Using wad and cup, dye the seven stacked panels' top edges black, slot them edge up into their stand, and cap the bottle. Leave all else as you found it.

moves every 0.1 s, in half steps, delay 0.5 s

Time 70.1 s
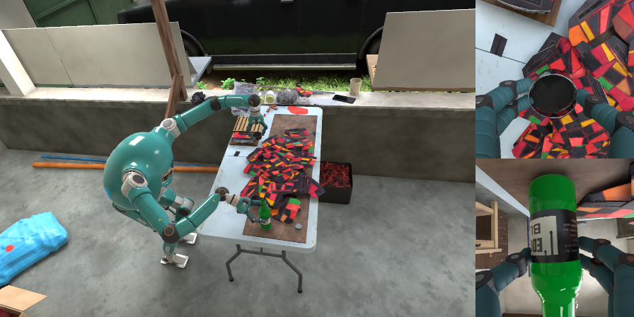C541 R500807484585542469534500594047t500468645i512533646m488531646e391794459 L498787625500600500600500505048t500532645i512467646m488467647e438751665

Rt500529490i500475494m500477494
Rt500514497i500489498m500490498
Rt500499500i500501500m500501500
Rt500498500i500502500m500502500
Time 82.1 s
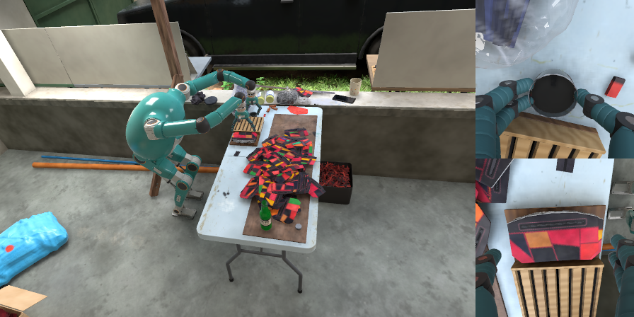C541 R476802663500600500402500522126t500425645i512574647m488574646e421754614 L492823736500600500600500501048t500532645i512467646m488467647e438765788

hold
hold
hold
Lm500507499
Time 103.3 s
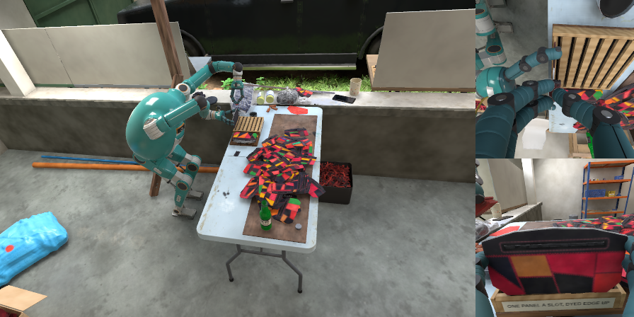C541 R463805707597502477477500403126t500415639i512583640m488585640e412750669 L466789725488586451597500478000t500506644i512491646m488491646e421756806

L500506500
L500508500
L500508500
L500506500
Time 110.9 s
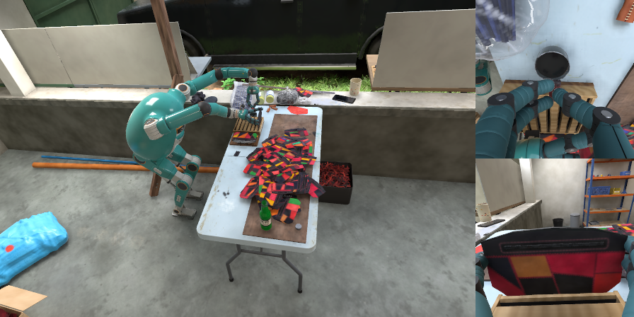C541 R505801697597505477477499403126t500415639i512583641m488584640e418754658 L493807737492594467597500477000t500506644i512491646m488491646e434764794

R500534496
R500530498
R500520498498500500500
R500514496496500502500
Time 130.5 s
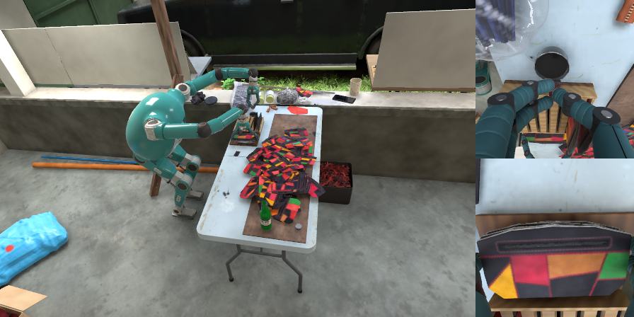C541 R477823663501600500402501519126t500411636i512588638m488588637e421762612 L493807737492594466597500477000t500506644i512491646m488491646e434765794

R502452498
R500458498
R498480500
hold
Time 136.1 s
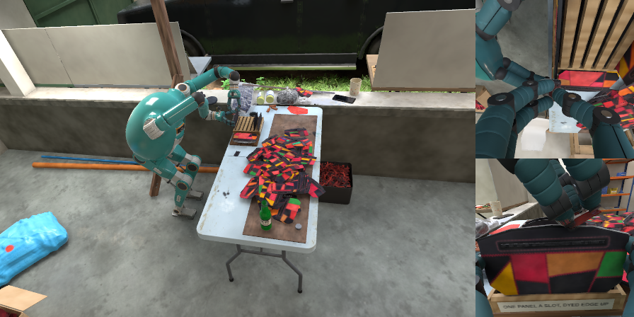C541 R464805706598504478478501402126t500413638i512582641m488584639e409745672 L460792699489587451597500477000t500506644i512491646m488491646e435761792

hold
L500500500
hold
hold
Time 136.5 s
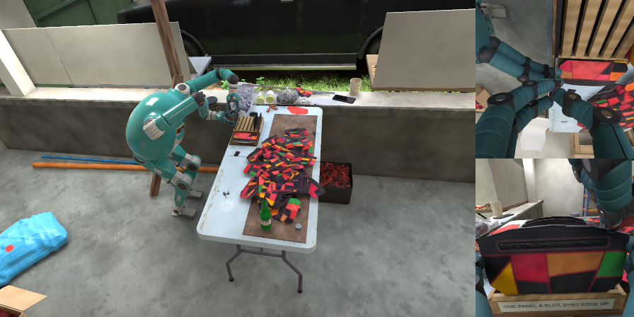C541 R463805706598504478478501402126t500414638i512582641m488584639e409745672 L457794690489587451597500478000t500506644i512491646m488491646e439762786

L502492504
L503482512
L508476534
L513478557
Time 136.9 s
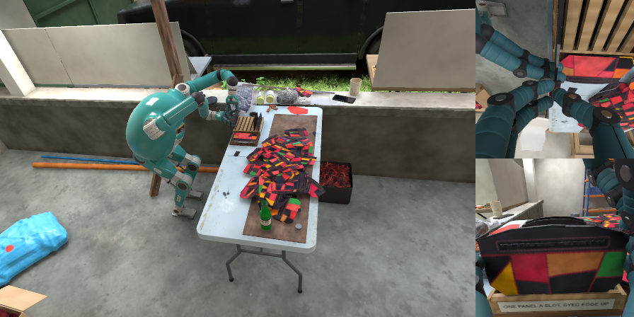C541 R463805706598504478478501402126t500414638i512582641m488584639e409745672 L457794688489587451597500478000t500506644i512491646m488491646e439762785

L516486571
L516496569
L510506541
L503514514
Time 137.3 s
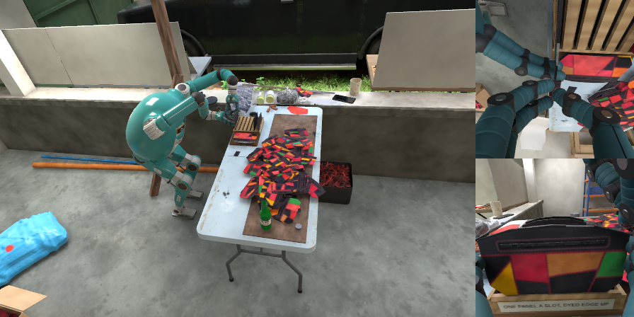C541 R464805706598504478478501402126t500414638i512582641m488584639e409745672 L457792690489587451597500477000t500506644i512491646m488491646e438761787

L500514502
L500510498
L499506488
L495506476
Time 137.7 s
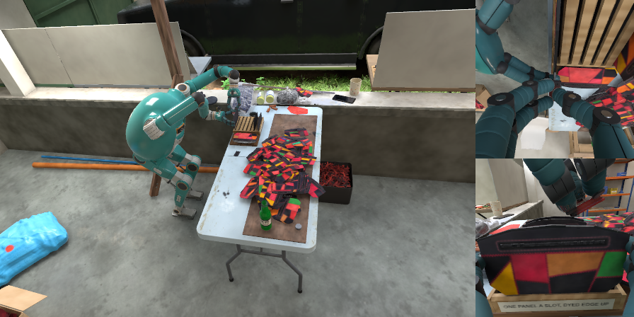C541 R463805706598504478478501402126t500414638i512582641m488584639e409745672 L461789704489586451598500478000t500506644i512491646m488491646e432760796

L492506464
L492506458
L491510456
L489512455e520500471
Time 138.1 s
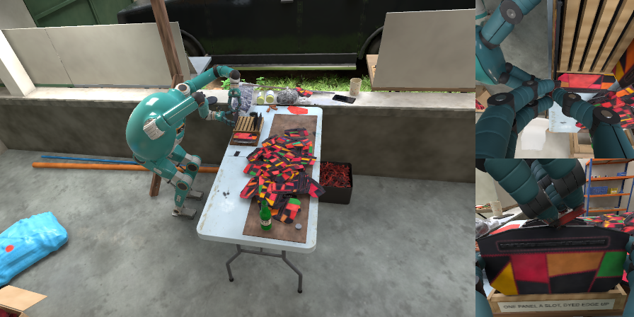C541 R464805706598504478478501402126t500414638i512582641m488584639e409745672 L461791705489586451597500478000t500506644i512491646m488491646e431760796

Ri500478508m500483507 L489516455
L492514460
L495510476
hold
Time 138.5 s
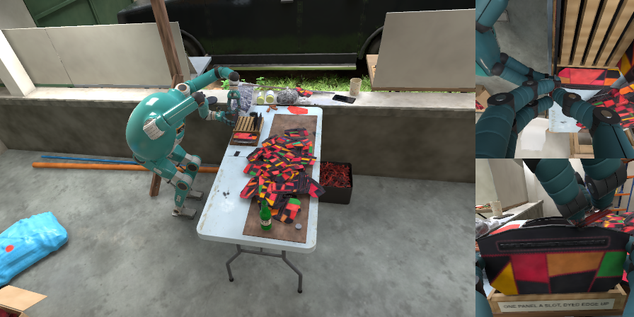C541 R463805706598504478478501402126t500414638i512582641m488584639e409745672 L460792698489587451597500478000t500506644i512491646m488491646e435761792

hold
hold
L500484502
R500502500 L502464504
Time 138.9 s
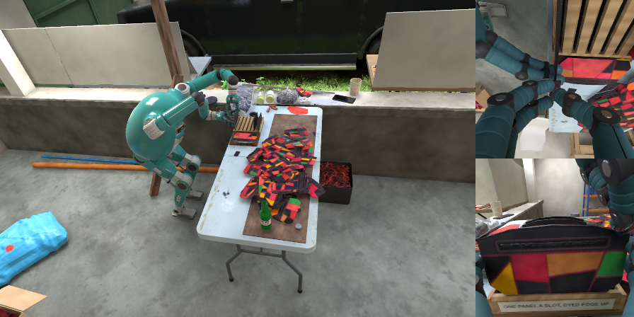C541 R463806706598504478478501402126t500414638i512582641m488584639e409745672 L457794689489587451597500477000t500506644i512491646m488491646e439762786

R498494500 L505440510
R502486500 L509426517
R522480497 L528434538504500500500
R542480492502500500500 L548454559506500500500
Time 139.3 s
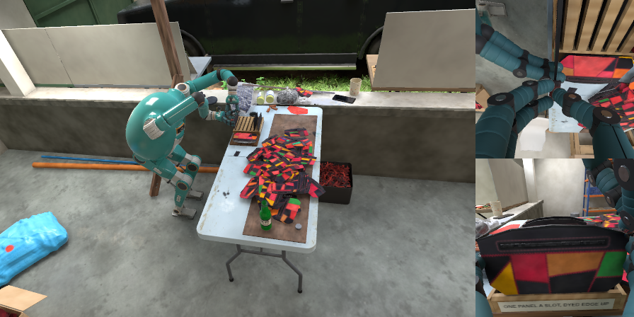C541 R463806706598504478478501402126t500413638i512582641m488584639e409745672 L457794688489587451597500478000t500506644i512491646m488491646e439761785

R561486486504500500500 L563474574508500500500
R573494484504500502500 L569488578508500498500
R579496483504500502500 L571494580508500498500
R577498483504498502500e526522462 L571494580510500497500
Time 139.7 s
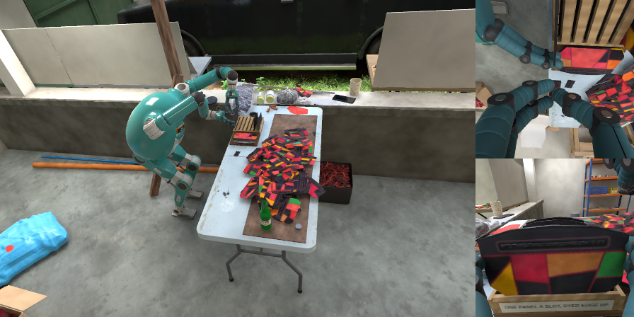C541 R464804706598504479479500402126t500413638i512582641m488584639e409743671 L459781691489587451597500477000t500506644i512491646m488491646e439756785

R567504486506498500500e526530462 L569500580510500497500
R555512487506500500500 L565510576510500497500
R532522492504500500500 L552530565510500497500
R510532497 L535546550
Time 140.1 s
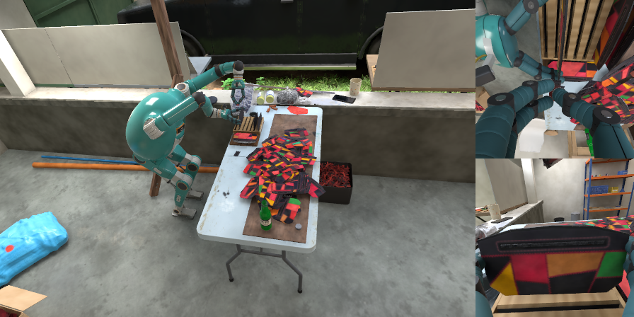C541 R476801703598505478478503402126t500413638i512582641m488584639e411742667 L471776705490589456597500477000t500506644i512491646m488491646e437755787

R500536500 L520558535504500498500
R498530500 L512562525504500498500
R498520498498498500500 L507564518
R498512496496500500500m500484507 L505566516502498500500e489516519
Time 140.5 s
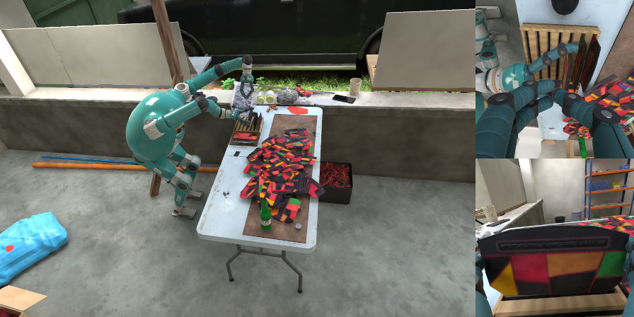C541 R492802699597506478478506403126t500413638i512582641m488584639e416749660 L488777725491592462597500477000t500506644i512491646m488491646e438754786

R500512498492500502500 L505566518502498500500
R500514502490500503500t500517507i500483506m500488505 L505564518502500498500
R500512504492500502500t500506503i500495503m500496502 L503554514
R500504504t500499500i500501500m500501500 L503536510502500500500
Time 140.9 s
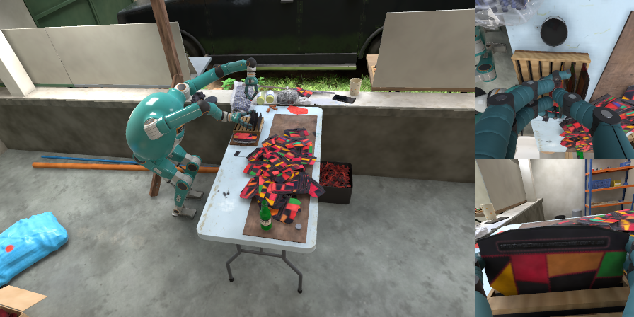C541 R492809699598506479478507403126t500413638i512582641m488584639e417754661 L492788732492593465597500477000t500506644i512491646m488491646e436758789

R500500502t500498499i500502498m500502498 L500518506
Rt500497498i500503498m500503498
Rt500497497i500504497m500504497
R498498500t500494494i500509494m500508495
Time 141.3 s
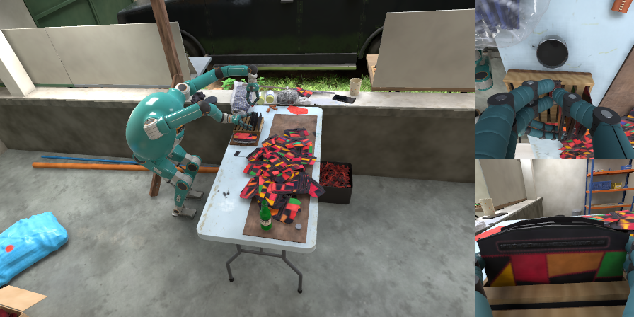C541 R492812699598506479479501402126t500413638i512582641m488584640e416756662 L493804736492594466597500477000t500506644i512491646m488491646e434763793

R492488502t500495496i500508495m500506496
R484476503t500499499i500504497m500502498
R472460498506506504500
R461444488515514509500t500501501m500501500
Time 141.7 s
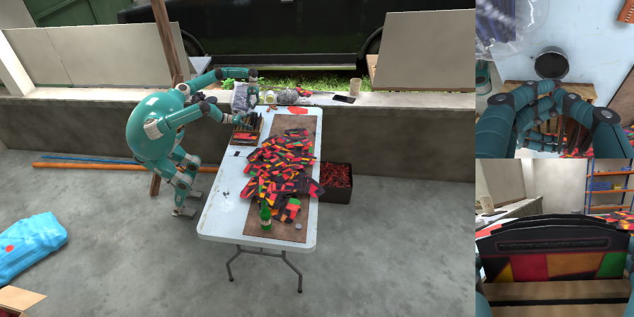C541 R492812699597506479479500402126t500410636i512586639m488587638e416756663 L493807737492594467597500477000t500506644i512491646m488491646e434764794

R456432469529528518500
R453430451544542529500
R456436438552548535500
R462450436554550535500e501454424
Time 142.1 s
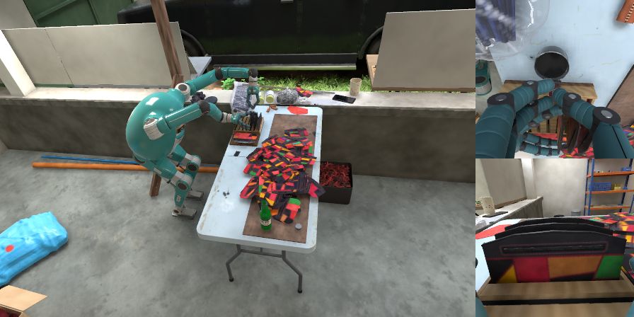C541 R490810700598506479479500402126t500405632i512593634m488592634e416753662 L493807737492594467597500477000t500506644i512491646m488491646e434764794

R477472443552550535500
R491492450554550537500
R501510452554550537500
R505520452552550535500
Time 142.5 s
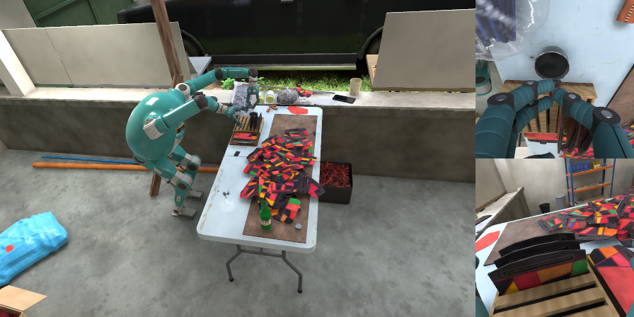C541 R481797693590525464459516410126t500406632i512591635m488593634e416740654 L493807737492594467597500477000t500506644i512491646m488491646e434764794

R507526451552550535500
R509530451554548535500
R511534449554548535500
R511534451550546535500
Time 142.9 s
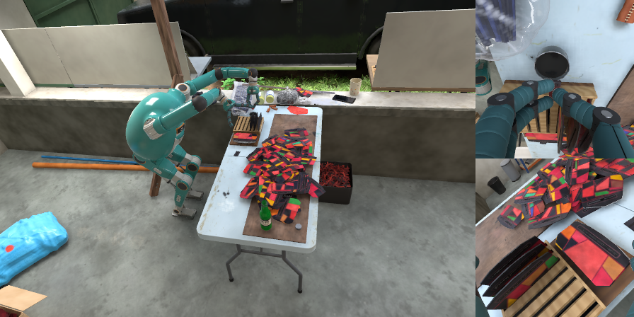C541 R474791681562564454425532443126t500406632i512591635m488593634e417735638 L493807737492594467597500478000t500506644i512491646m488491646e434764794

R510526461542538528500
R506518472529526518500e498526462
R501510486515514509500e497508480
R500504496
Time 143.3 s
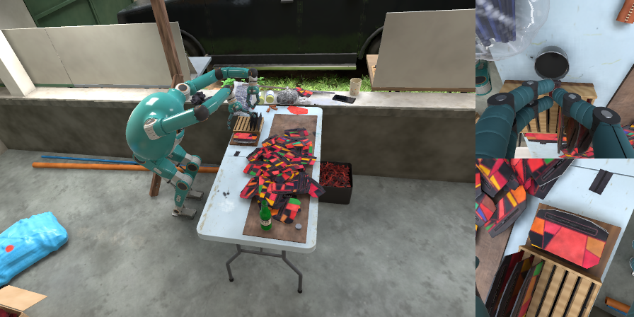C541 R474797670526592471404524488126t500406632i512591635m488593634e420742624 L493807737492594467597500478000t500506644i512491646m488491646e434764794

R500500500500500500500
hold
R500502500
R500518502500500500500
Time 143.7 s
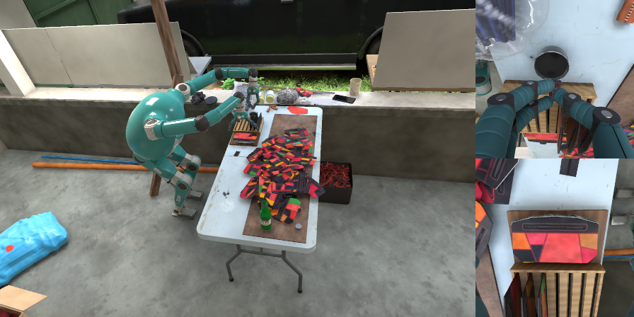C541 R476803661500600499402501522126t500406632i512591635m488593634e420751612 L493807737492594467597500478000t500506644i512491646m488491646e434764794

R502534504
R502554504
R502566506500502498500
R502566506
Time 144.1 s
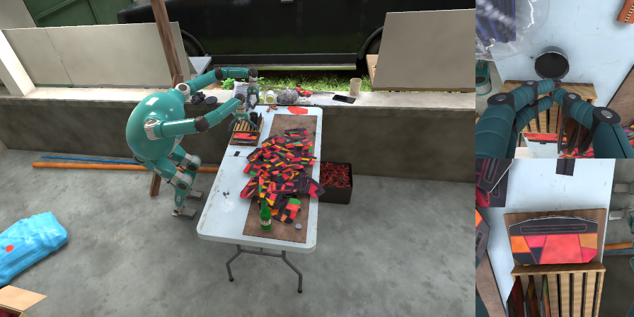C541 R476804661500600500403500523126t500406632i512591635m488593634e420751612 L493807737492594467597500478000t500506644i512491646m488491646e434764794

R502552504
R500536502
R500522500e500502500
Re500498500
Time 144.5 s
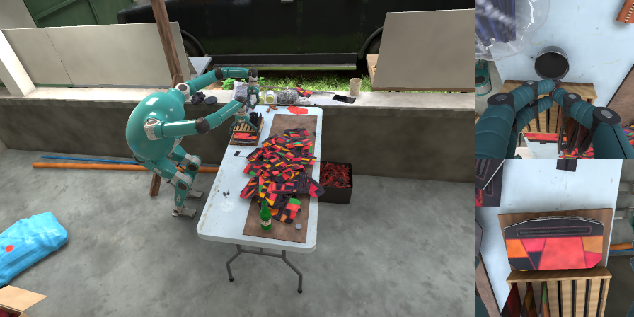C541 R476813662500600500403500523126t500406632i512591635m488593634e421757612 L493807737492594467597500478000t500506644i512491646m488491646e434764794

hold
R500500500
Rt500503503i500496503m500497502
Rt500511509i500489509m500489508
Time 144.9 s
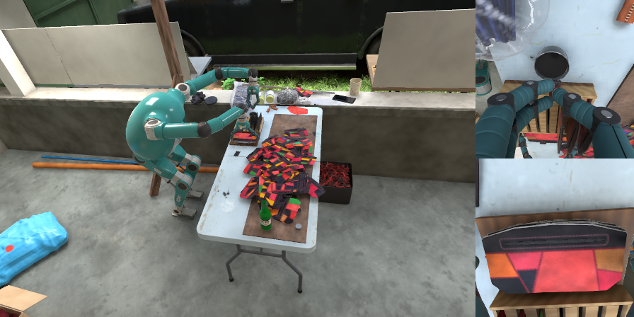C541 R476823663501600500403501524126t500406632i512591635m488593634e421762612 L493807737492594467597500477000t500506644i512491646m488491646e434764794

Rt500512508i500489508
Rt500508506i500490507m500491506
Rt500504502i500498500m500497501
hold
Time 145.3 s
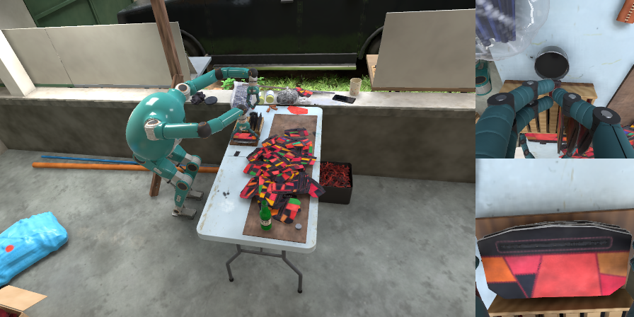C541 R476824663501600500403501524126t500406633i512591635m488593634e421761612 L493807737492594467597500477000t500506644i512491646m488491646e434764794

hold
Ri500499500
hold
hold
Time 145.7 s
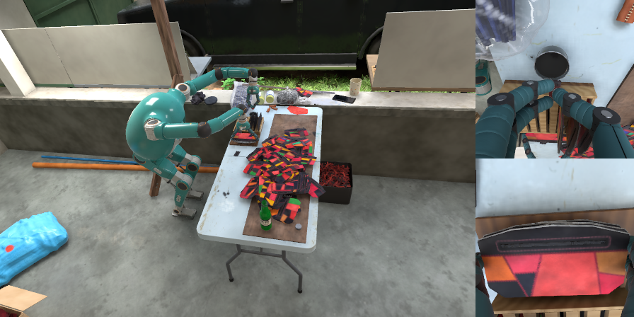C541 R477823663501600500403501524126t500411638i512585640m488587639e421761612 L493807737492594467597500477000t500506644i512491646m488491646e434764794

hold
R500498500
R500492500
R500478500
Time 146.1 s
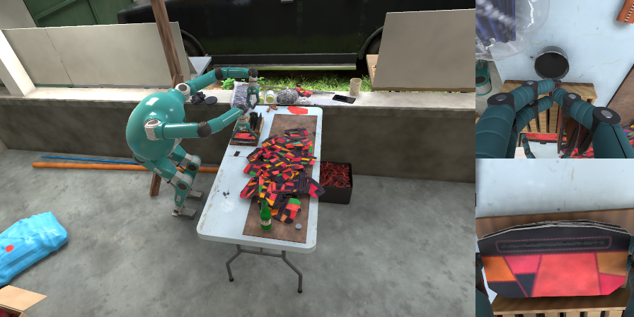C541 R477823663501600500403501524126t500411637i512586639m488588638e421761612 L493807737492594467597500478000t500506644i512491646m488491646e434764794

R500466500
R500456500
R500452500
R500466500
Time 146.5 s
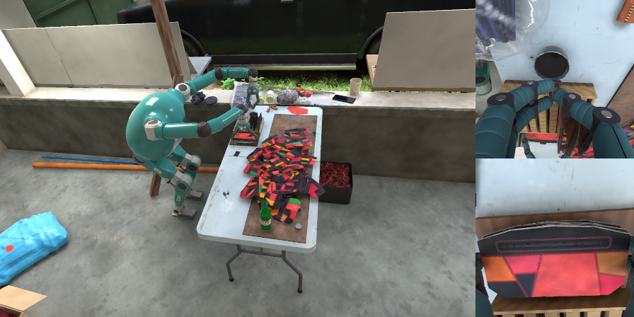C541 R477823663501600500403501524126t500411637i512586639m488588638e421761612 L493807737492594467597500477000t500506644i512491646m488491646e434764794

hold
hold
hold
hold
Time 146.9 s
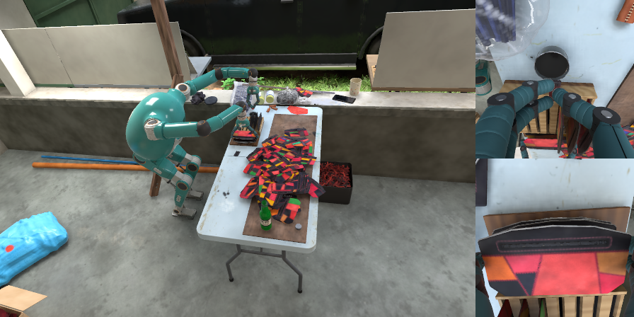C541 R476817663501600500403501524126t500412638i512586639m488588638e421758612 L493807737492594467597500477000t500506644i512491646m488491646e434764794

hold
R492476500t500509505i500493504m500493504 L500512500
R484448501t500518508i500486506m500486506e494468492 L498526500
R474418502t500528511i500478509m500478509e487450489 L496538498
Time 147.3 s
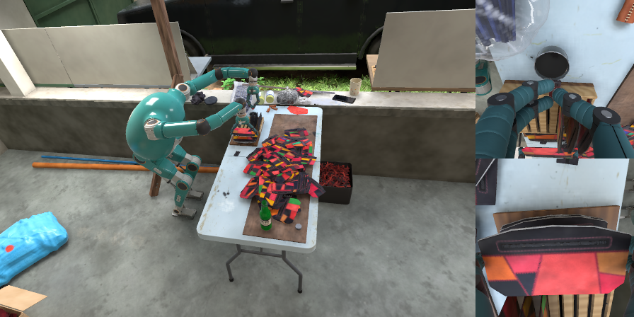C541 R476812663501600500403501524126t500412638i512586639m488588638e421756613 L493807737492594467597500477000t500506644i512491646m488491646e434764794

R466406508498496500500t500528510i500478508m500478509e488442499 L498544498
R467424524481482491500e491444525 L498544500
R474452542465468480500 L500536500
R479480555450458471500 L500528502
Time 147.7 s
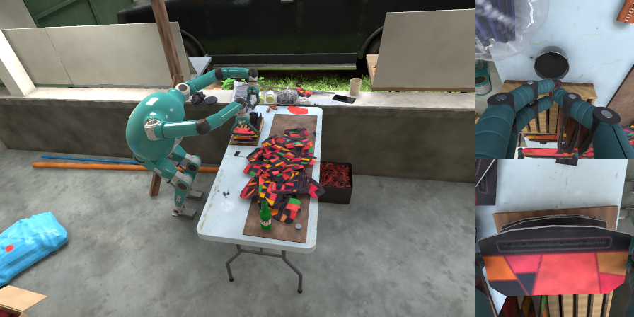C541 R475809663501600500403501523126t500413638i512585639m488587639e420753612 L493809737492594467597500478000t500506644i512491646m488491646e434765794

R485496559444452463500 L500518500
R488506563442448461500
R488510565442448461500 L500500500
R488512563442448463500 L500482500
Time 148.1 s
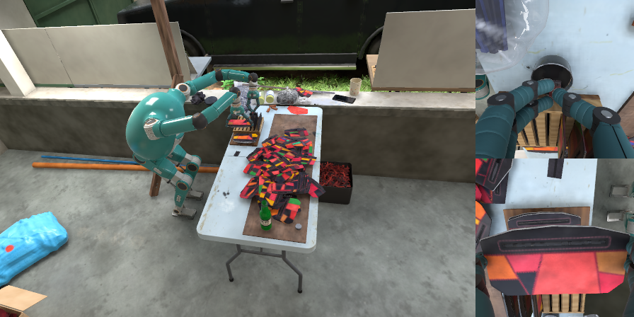C541 R469792667507599491401508514126t500415639i512583640m488586639e418741616 L493818736492594467597500477000t500506644i512491646m488491646e433768795

R488512561442448463500e482488593 L498464500
R488512561442448461500e475490592 L486448503498500500500
R488514561442448461500 L474440506494500500500
R489514557442448463500 L459434510490500503500
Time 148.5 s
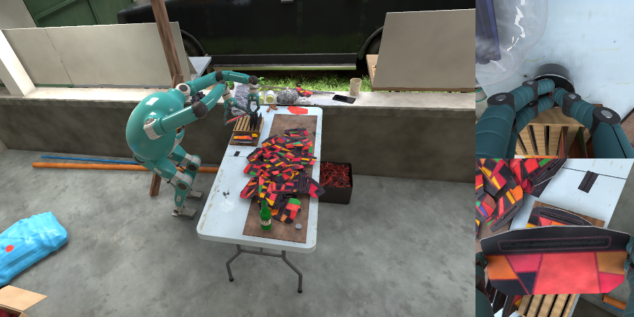C541 R467790679541582460410530470126t500415639i512583640m488586639e417735636 L493821736492594467597500477000t500506644i512491646m488491646e433769795

R491518553444450463500 L445428513488500503500
R493532545454460471500 L437424514486500503500
R494544534469472480500 L436426510486500505500
R497546518483484489500 L440434496486502505500
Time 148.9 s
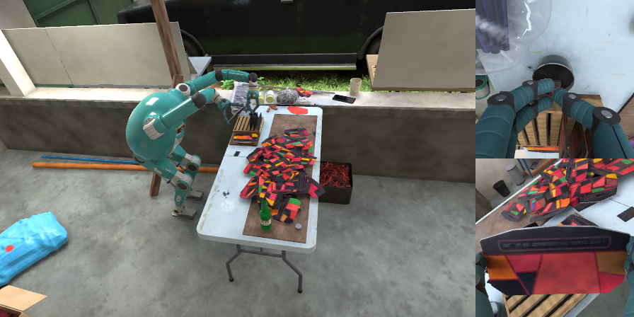C541 R465792691573549453435529430126t500415639i512583640m488586639e414734651 L492814737492594466597500478000t500506644i512491646m488491646e432766796

R500542506 L445444477488502505500
R500526500 L457470452
L472494436e513496489
L484506441498500500500
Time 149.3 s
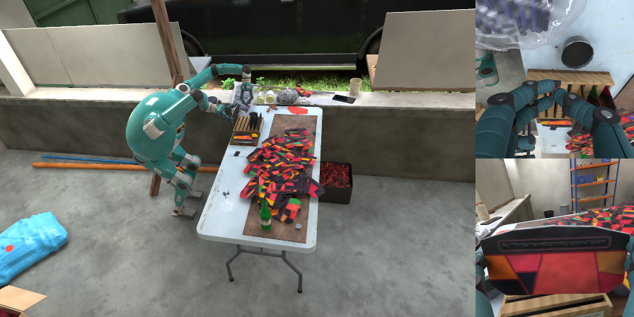C541 R464797704596508473473503404126t500415639i512583640m488586639e408739670 L479797740491590457598499478000t500506644i512491646m488491646e421757806

L491504456
L495504478
hold
L500500498
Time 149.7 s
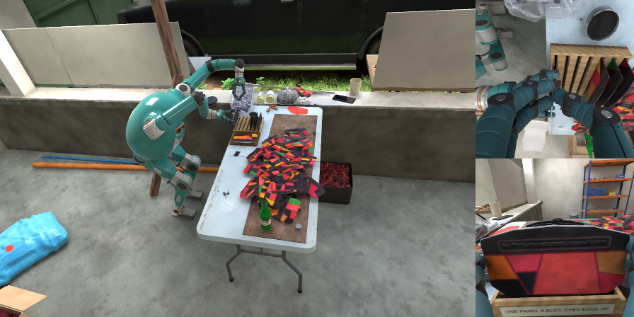C541 R464804706597503477477500403126t500415639i512583640m488586639e409744672 L468787732489587452597500477000t500506644i512491646m488491646e419754807

Rt500526509i500478508m500478508
L500504500
R498504500500500498500 L500524502
R496510500 L500542504
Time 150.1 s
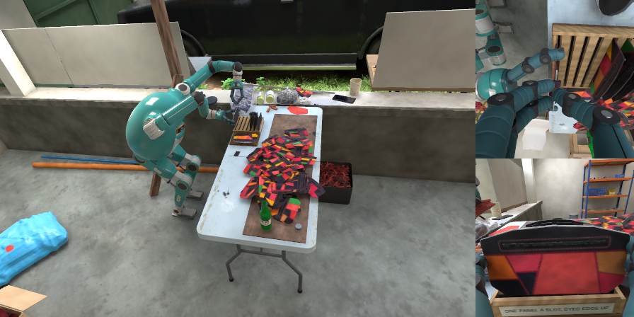C541 R464804706597504477477500403126t500415639i512583640m488586639e409744672 L466788725489587451597500477000t500506644i512491646m488491646e421755805

R498512502 L502536504
R500508502 L502518502
R500504500
L498502496
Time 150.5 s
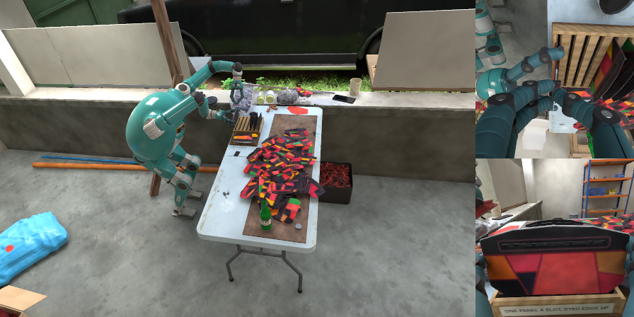C541 R464804706597504477477500403126t500414639i512583640m488585639e409744673 L466789725489587451597500477000t500506644i512491646m488491646e421756806

L497500484
L494494470
L489492457
L489490453
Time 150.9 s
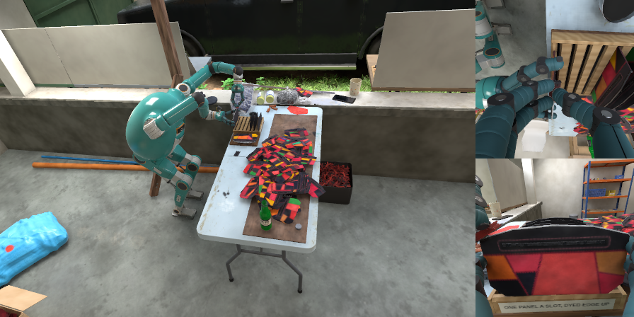C541 R463805706597503477477500403126t500414639i512583640m488585639e409746673 L466795725489586451597500477000t500506644i512491646m488491646e420757806

L489494451
L489498453
L489502453
L491500454
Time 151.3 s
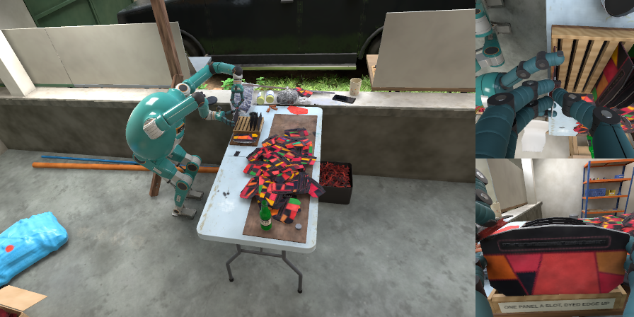C541 R463805706597503477477500403126t500414639i512583640m488585639e409746673 L465793721489587451597500478000t500506644i512491646m488491646e423757804

L491500456
L489502457
L489506457
L491504456
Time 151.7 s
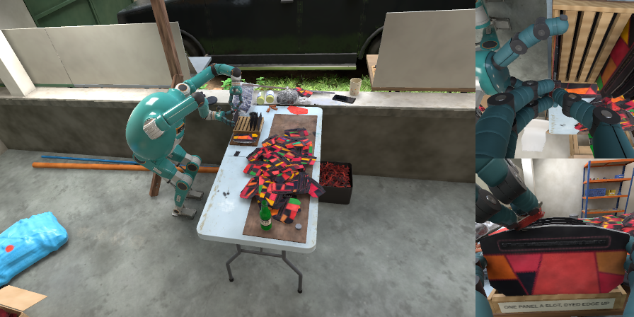C541 R463805706597503477477500403126t500414639i512583640m488585639e409746673 L463792712489587452597500477000t500506644i512491646m488491646e427758800

L492506458
L492508458
L492512458e518502473
L492512462e515498477
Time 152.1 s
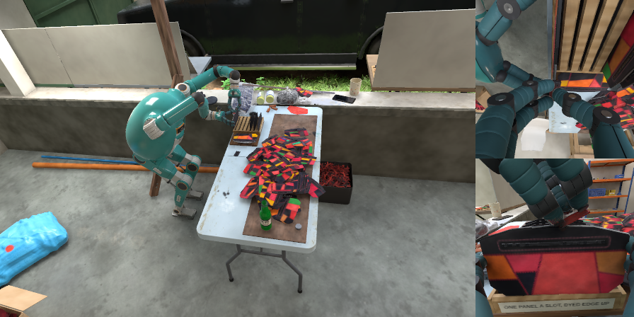C541 R463805706597503477477500403126t500414639i512583640m488585639e409746673 L460792701489587451597500477000t500506644i512491646m488491646e434760793

L495508478e509502485
hold
hold
L500502500
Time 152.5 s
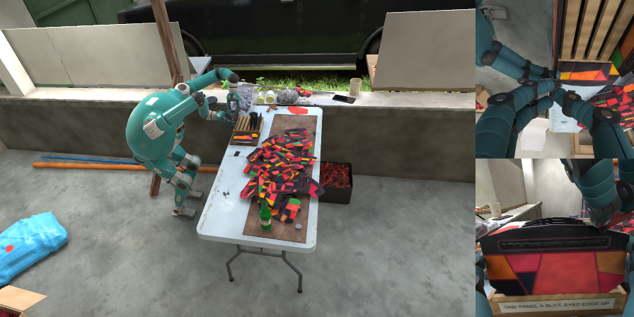C541 R463805706597503477477500403126t500414639i512583640m488585639e409746673 L458793692489587451597500477000t500506644i512491646m488491646e438761787

L500498500
L502484502
L502462506
R500496500 L505440512
